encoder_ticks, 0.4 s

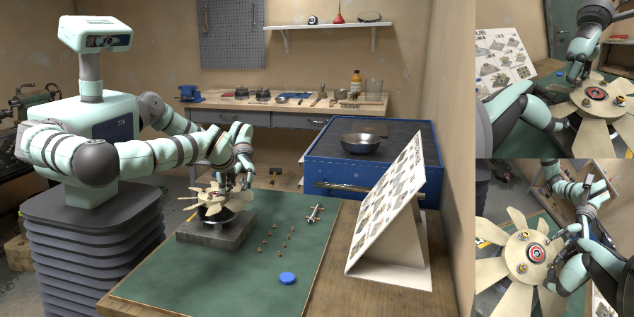R joints 91 47 -76 96 126 -62 -14, 469 -2 137, 1 -1 -100, -5 100 -1, 5, tips 15 27 90, 15 53 91, 5 37 55. L joints 38 42 -23 114 92 -78 62, 463 74 120, -26 -59 -76, -92 40 0, 20, tips 13 -17 105, 12 -62 106, 5 -36 62. Torso joints 246. Base. Camera 885 -912 583, -37 87 -32, 93 37 -4
3078,2578,1180,3144,3479,1347,1884,5,15,27,90,15,53,91,5,37,55,2483,2524,1789,3350,3094,1161,2758,20,13,-17,105,12,-62,106,5,-36,62,246,0,0,2048

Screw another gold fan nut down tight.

3054,2522,1227,3043,3628,1189,1684,5,15,27,91,15,53,91,5,37,62,2483,2524,1789,3351,3094,1161,2759,17,13,-17,105,12,-59,106,5,-37,61,246,0,0,2048
